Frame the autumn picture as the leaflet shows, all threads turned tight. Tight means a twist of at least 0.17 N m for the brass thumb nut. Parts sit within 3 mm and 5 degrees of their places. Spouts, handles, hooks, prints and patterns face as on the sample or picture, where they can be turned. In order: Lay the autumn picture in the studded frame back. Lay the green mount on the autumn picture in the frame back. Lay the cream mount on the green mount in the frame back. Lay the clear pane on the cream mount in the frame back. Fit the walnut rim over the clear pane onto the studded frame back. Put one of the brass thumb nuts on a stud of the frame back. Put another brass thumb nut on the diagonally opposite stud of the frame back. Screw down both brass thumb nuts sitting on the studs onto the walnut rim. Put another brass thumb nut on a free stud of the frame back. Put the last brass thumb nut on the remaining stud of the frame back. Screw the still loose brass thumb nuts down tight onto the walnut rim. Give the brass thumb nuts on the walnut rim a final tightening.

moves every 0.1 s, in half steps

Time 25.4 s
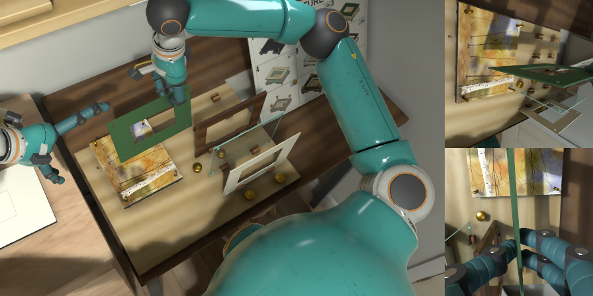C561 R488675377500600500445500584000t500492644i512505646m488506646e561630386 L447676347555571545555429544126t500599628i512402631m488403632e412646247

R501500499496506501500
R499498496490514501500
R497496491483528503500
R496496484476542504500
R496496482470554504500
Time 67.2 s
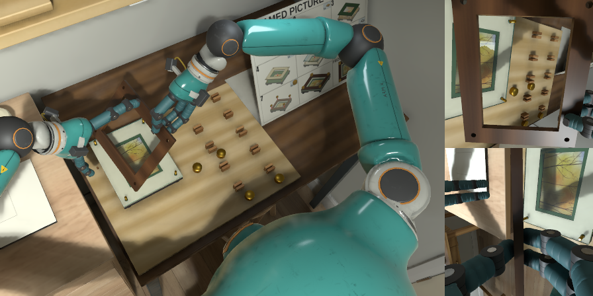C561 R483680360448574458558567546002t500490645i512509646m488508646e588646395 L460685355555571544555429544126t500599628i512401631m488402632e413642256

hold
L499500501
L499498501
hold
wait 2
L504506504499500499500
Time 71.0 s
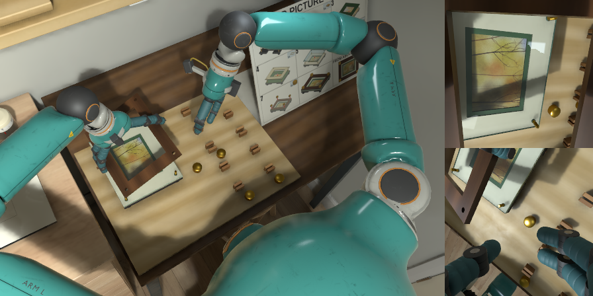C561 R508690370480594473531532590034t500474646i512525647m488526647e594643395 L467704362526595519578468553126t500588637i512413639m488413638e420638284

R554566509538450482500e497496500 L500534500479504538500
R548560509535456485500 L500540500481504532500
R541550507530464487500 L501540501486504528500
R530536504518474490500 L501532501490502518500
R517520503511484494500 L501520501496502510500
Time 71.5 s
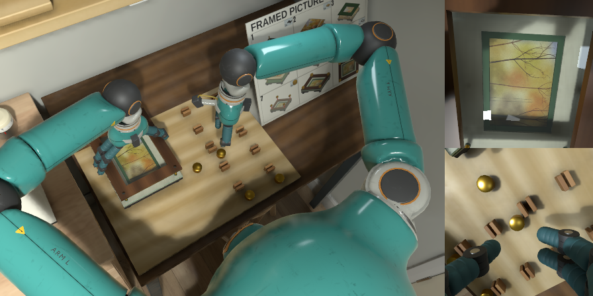C561 R521704372499600498496502600034t500474646i512525647m488526647e593644395 L467714362499600503585500553126t500588637i512413639m488413638e429638299

R506510500 L500510500
L501502499499500501500
hold
R500500500500500500500 Lm500509504
L501502501
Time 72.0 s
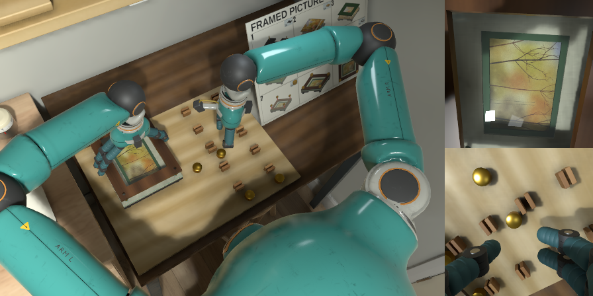C561 R521706373500600500494500600034t500474646i512525647m488526647e593644395 L467715362496600502585502553126t500588637i512413639m488413638e429638300

L503506500500500497500
L503510500500500494500
L501512499
L500514500
L500516500
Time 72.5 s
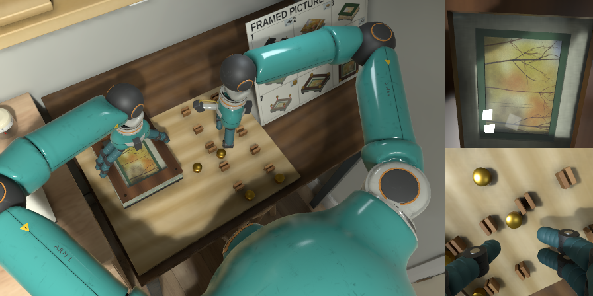C561 R521706373500600500493500600034t500474646i512525647m488526647e593644395 L467718362499600502585500553126t500588637i512413639m488413638e429640300

L500516500
L500516500
L500514500
L500510500
hold
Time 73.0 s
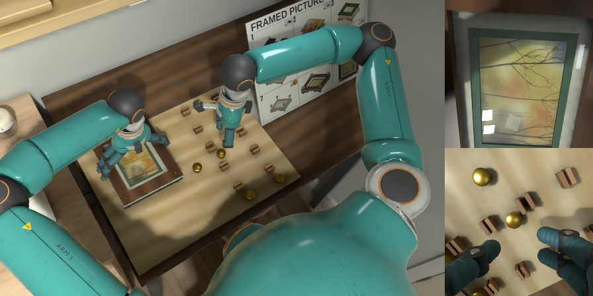C561 R521706373500600500493500600034t500474646i512525647m488526647e593644395 L467722362499600502585500553126t500588637i512413639m488413638e429642300

hold
Lt500493504i500506503m500507504
L500498500499500499500t500498501i500502501m500502501
Lt500501499i500499499m500499499
L500498500501500501500t500502498i500498498m500498498
L500488500t500503497i500497497m500496497
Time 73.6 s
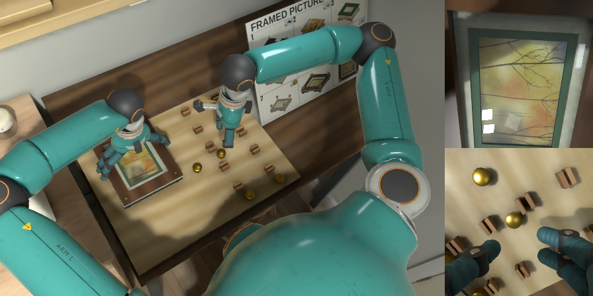C561 R521706373500600500493500600034t500474646i512525647m488526647e593644395 L467721362499600502585500553126t500590636i512412638m488412637e429642300

L500474500t500504497i500495497m500495497
L506452500t500505496i500494496m500495497e503470494
L514438497499500499500t500497503i500504503m500503503e504462493
L534438492t500489508i500511507m500512508
L550452488496500499500m500511508
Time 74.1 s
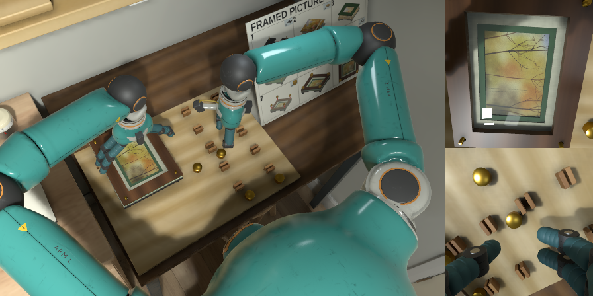C561 R521706373500600500493500600034t500474646i512525647m488526647e593644395 L471709361499600502585500553126t500590636i512411637m488411638e430635299

L544468490t500487508i500513508m500513508
L530482493t500489507i500511507m500512506
L513492496t500490505i500510505m500513504
Lt500492502i500511502m500511502
Lt500493501i500512501m500512501
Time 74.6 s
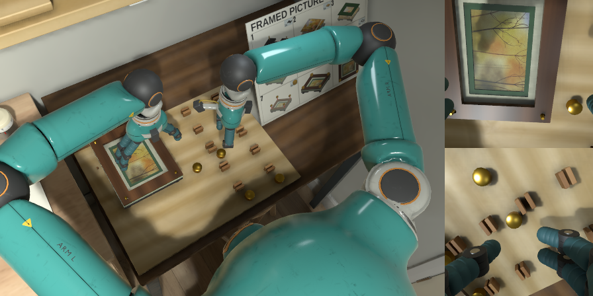C561 R521706373500600500493500600034t500474646i512525647m488526647e593644395 L478704359500600500585500553126t500573646i512428647m488431646e432632301

Lt500495500i500512500m500512500
Lt500495500i500512500m500512500
Lt500491500i500511500m500512500
Lt500490500i500511500m500512500
Lt500491500i500512500m500512500 B498503500
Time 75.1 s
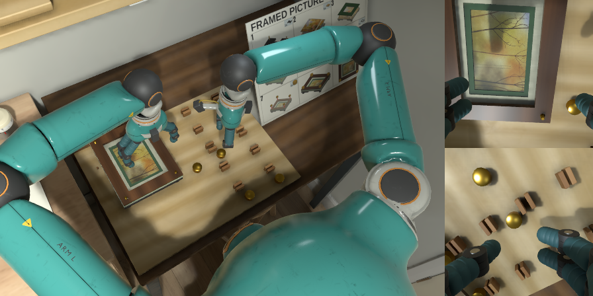C561 R521706373500600500493500600034t500474646i512525647m488526647e593644395 L478704359500600500585500553098t500562646i512446647m488448647e432632301

Lt500492500i500511500m500512500 B494510500
Lt500492500i500512500m500512500 B490518500
Lt500491500i500512500m500512500 B486525500
Lt500490500i500512500m500512500 B484529499
Lt500490500i500512500m500512500 B484529499
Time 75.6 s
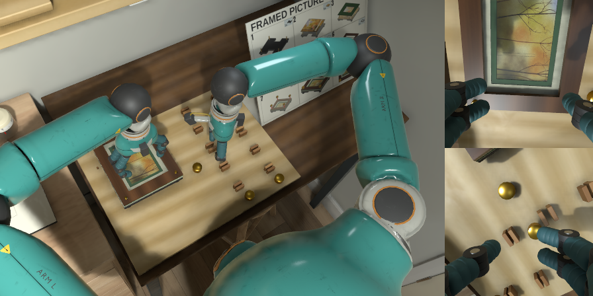C561 R516706362500600500494500600034t500474646i512525647m488526647e588644385 L472704349500600500585500553068t500549646i512464647m488466647e427632291

Lt500490500i500511500m500505500 B485527499
R501500501 Lt500490500i500505500m500505500 B487521500
Lt500489500i500504500m500503500 B492514500
Lt500488500
Lt500498499i500503499
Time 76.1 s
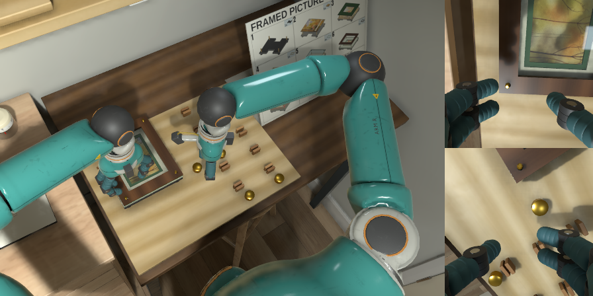C561 R511705352500600500494500600034t500474646i512525647m488526647e583644374 L467704339500600501585500552043t500534646i512473647m488474647e421632281

Lt500496499i500505499m500505499
Li500501500m500501500
Lt500493499i500503500m500503499
Lt500497500i500498500m500498500
Li500501500m500500499
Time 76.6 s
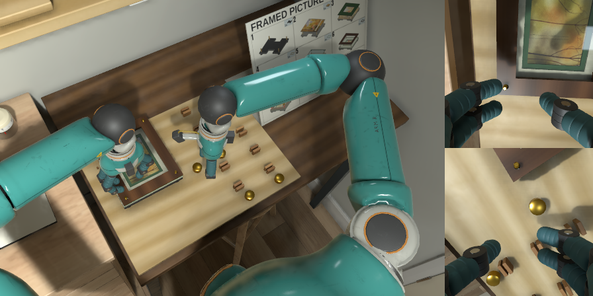C561 R511705353500600500494500600034t500474646i512525647m488526647e583644375 L467704339500600500585500552034t500528645i512476646m488477646e422632281

Lt500499500i500498500m500498500
Lt500499500
Lm500499501
R501500499500496500500 L501500501500496500500
R508502497500470500500 L508502506500480500500
R520506494500442500500 L523504511500462500500
